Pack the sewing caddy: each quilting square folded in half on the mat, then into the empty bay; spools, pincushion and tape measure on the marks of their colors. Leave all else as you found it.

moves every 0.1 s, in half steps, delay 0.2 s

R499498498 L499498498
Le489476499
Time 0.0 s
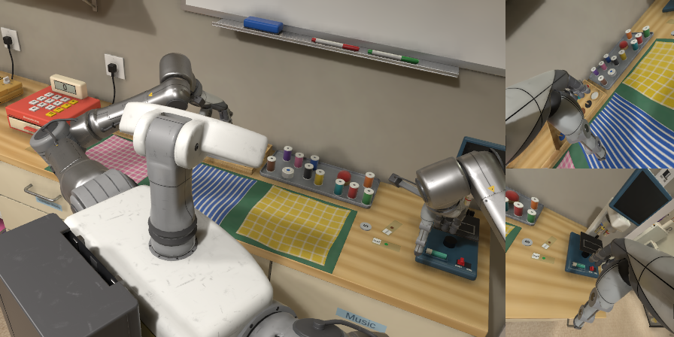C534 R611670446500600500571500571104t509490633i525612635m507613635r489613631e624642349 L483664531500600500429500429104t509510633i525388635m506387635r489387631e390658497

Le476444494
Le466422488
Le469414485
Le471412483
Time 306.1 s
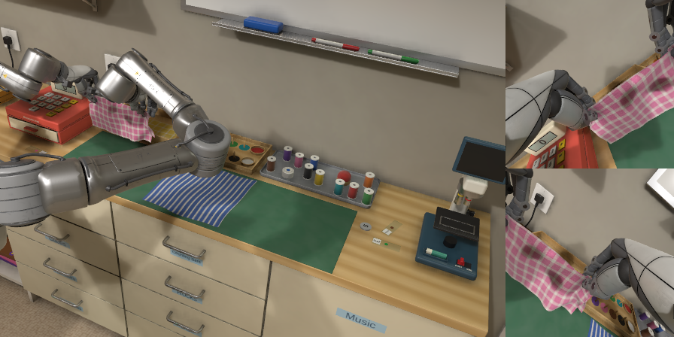C534 R429670570509595530528469591000t518548632i526560637m506557635r489551632e483639474 L386670589516595527453531418000t518452633i525440636m507442635r489449632e277615557

R507484542507500496500t503528485 L507482542505498497500t503471485
R511484551508500498500t503528485 L511484551507500496500t503471485
R515488556508500498500t503528485 L515486558509500496500t503471485
R517492560510500497500t503528485 L517490560509500494500t503471485e518512506
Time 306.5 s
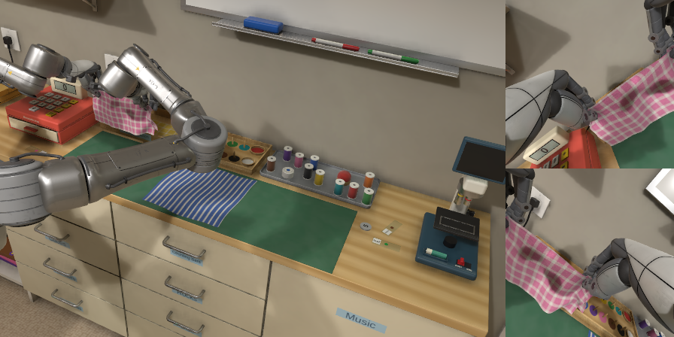C534 R430667579510594533528465589000t518548632i526560637m506557635r489551632e480638477 L388667597517594530454535418000t518452633i525440636m507442635r489449632e278616557

R520494561509500496500t503528485 L518494561509500494500t503471485
R522496560509500496500t503528485 L518496561509500496500t503471485
R524498560512500497500t503528485 L520498561509500496500t503471485
R525500558512500497500t503528485 L520498561509500494500t503471485
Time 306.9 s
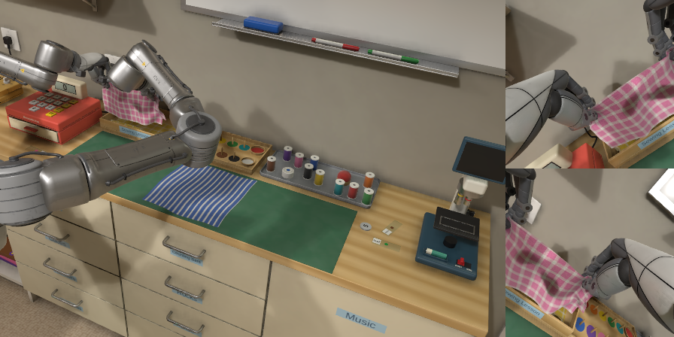C534 R434666594513591539527459587000t518548632i526560637m506557635r489551632e476639482 L392666612520591536455541421000t518452633i525441636m507442635r489449632e282618559

R527502557512502497500t503528485 L521502559511500493500t503471485e529528507
R527504557514502496500t503528485 L523506558511500493500t503471485e537528507
R527506557514500496500t503528485 L523508558511498493500t503471485
R527512557511500495500t503528485 L523510558509498494500t503471485
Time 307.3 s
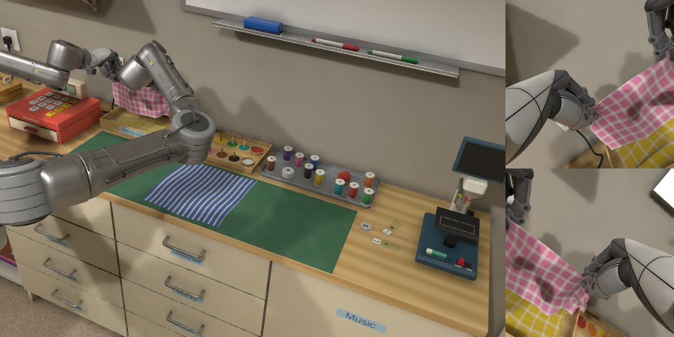C534 R439667605514588545527453584000t518548632i526560637m506557635r489551632e472640486 L397667624523588541456547424000t518452633i525441636m507442635r489449632e288623560

R529514555509500496500t503528485 L525514558509500494500t503471485
R525522547t503528485 L521524550t503471485
R520532538t503528485e471524522 L517532541t503471485
R515532527t503528485 L511530528t503471485
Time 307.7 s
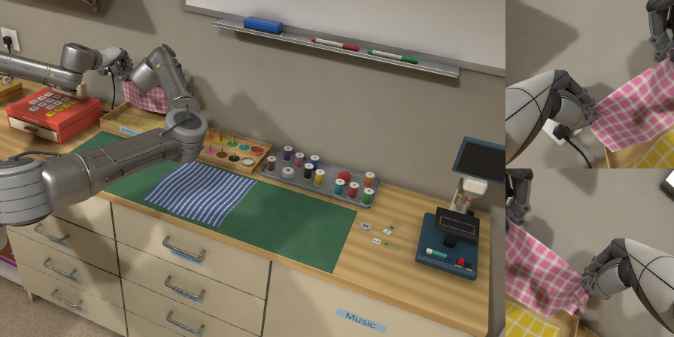C534 R445670618516585549526448582000t518548632i526560637m506557635r489551632e467642491 L403670636526585545458552426000t518453633i525441636m507442635r489449632e296631561

R508528516t503528485 L506526517t503471485
R505514505t503528485 L502514508t503471485
R502506499t503528485 Lt503471485
Rt503528485 L498500499t503471485
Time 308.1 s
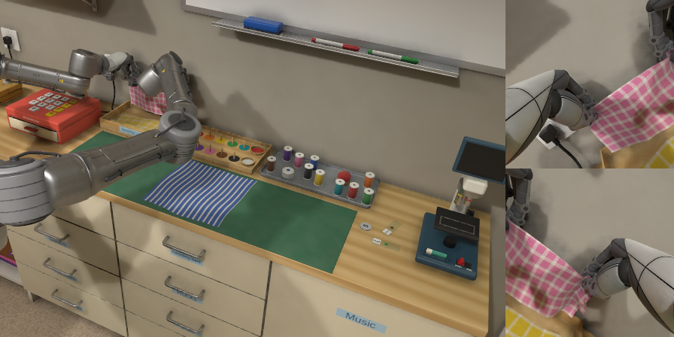C534 R447676622516585550525448581000t518548632i526560637m506557635r489551632e463646493 L405676641526585546458553426000t518453633i525441636m507442635r489449632e300636561

Rt503528485 Lt503471485
Rt503528485 Lt503471485
Rt503528485 Lt503471485
Rt503528485 Lt503471485
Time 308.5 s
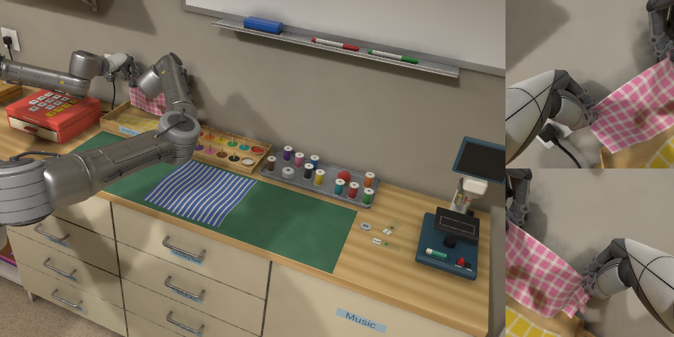C534 R447676623516585550525447581000t518548632i526560637m506557635r489551632e463646493 L405676641526585546458553426000t518453633i525441636m507442635r489449632e300636561

Rt503528485 Lt503471485
Rt503528485 Lt503471485
Rt503528485 Lt503471485
Rt503528485 Lt503471485
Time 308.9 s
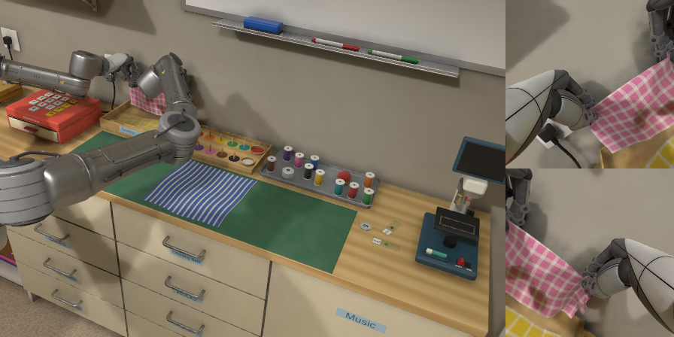C534 R447676622516585550525447581000t518548632i526560637m506557635r489551632e463646493 L405676641526585546458553426000t518452633i525441636m507442635r489449632e300636561

Rt503528485 Lt503471485
R501502496t503528485 L499500498t503471485
R498508494t503528485 L499508496t503471485
R497518490498500501500t503528485 L497518490499500502500t503471485e508508500
R495528487496500501500t503528485 L494528485497500503500t503471485e501506498
R493534479494500502500t503528485 L491532480495500503500t503471485
R489534472490500503500t503528485 L487534474491500504500t503471485
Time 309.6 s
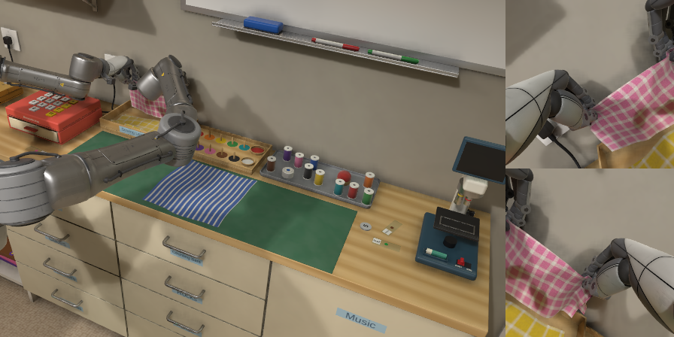C534 R446680621515586549526448582000t518548632i526560637m506557635r489551632e464648493 L404680639525586545458552426000t518452633i525441636m507442635r489449632e300637561

R488532468489500505500t503528485 L486534469489500505500t503471485
R485532467485500506500t503528485 L485532467487500507500t503471485
R485532467481500505500t503528485 L485532467484500510500t503471485
R487530466479500506500t503528485 L486528469480500511500t503471485
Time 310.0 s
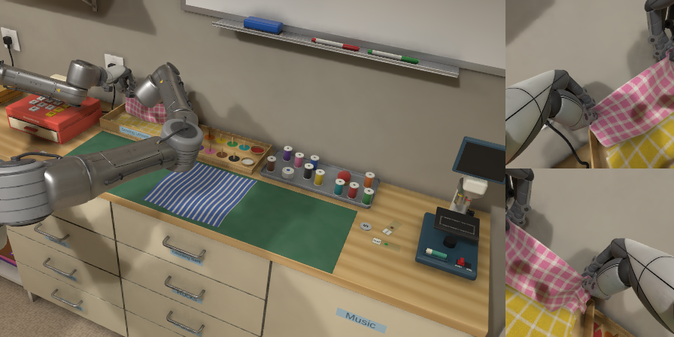C534 R443688615513590542527456586000t518548632i526560637m506557635r489551632e466650491 L401688633522590538456544422000t518452633i525441636m507442635r489449632e297637561

R488528468477500508500t503528485 L488528468478500512500t503471485
R488526468475500508500t503528485e493498506 L488524468476500512500t503471485e515468500
R488524470473500507500t503528485e486508510 L488524468477500514500t503471485
R489522472473500507500t503528485e483508513 L489520472477500514500t503471485
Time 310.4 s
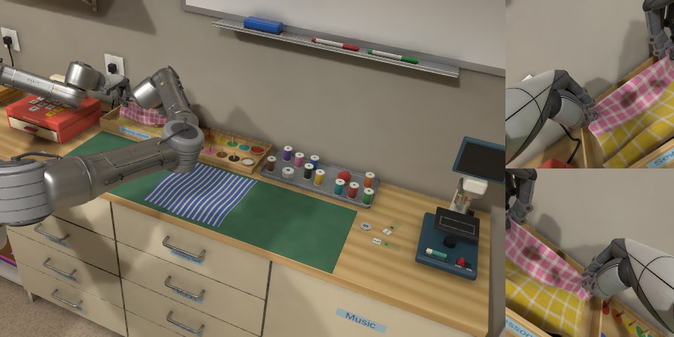C534 R440696607508597525529474592000t518548632i526560637m506557635r489551632e466650491 L398696625513597522452526416000t518452633i525441636m507442635r489449632e297633561

R489520474473500509500t503528485 L489520474477500514500t503471485
R491514480477500508500t503528485 L491514480478500512500t503471485
R492512484479500507500t503528485 L494510483480500511500t503471485
R495508487485500504500t503528485 L495506487486500510500t503471485
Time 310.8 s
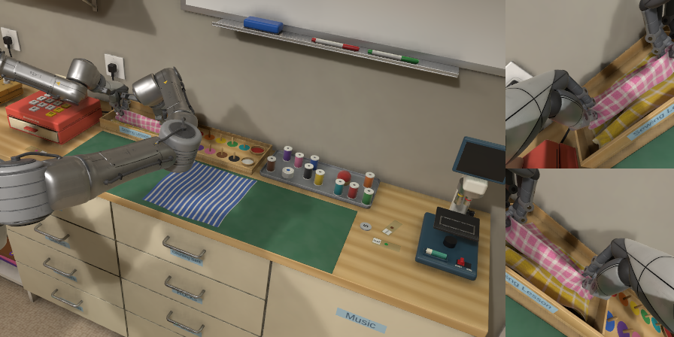C534 R438700602503600509530491595000t518548632i526560637m506557635r489551632e463650493 L396700620505600508451509413000t518452633i525440636m507442635r489449632e301627561

R497504490488500503500t503528485 L496502491491500506500t503471485
Rt503528485 Lt503471485
R499498496t503528485 Lt503471485
Rt503528485 Lt503471485
